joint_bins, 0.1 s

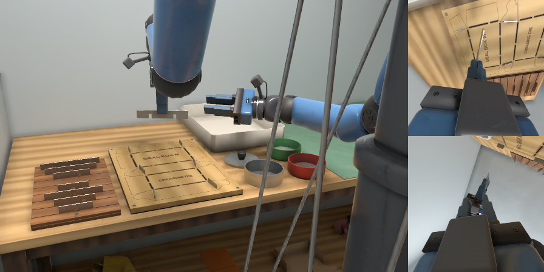R joints -5 8 75 95 -55 50, 590 12 144, 50 86 0, -73 43 -53, 28. L joints -8 35 72 0 -107 -103, 627 140 130, 0 0 -100, -94 35 0, 1. Torso joints 704. Base. Camera -406 377 446, 88 -31 -35, -33 -94 1

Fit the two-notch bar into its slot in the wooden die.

130 127 130 126 125 93 77 128 120 135 128 129 138 0 128 128 128 128
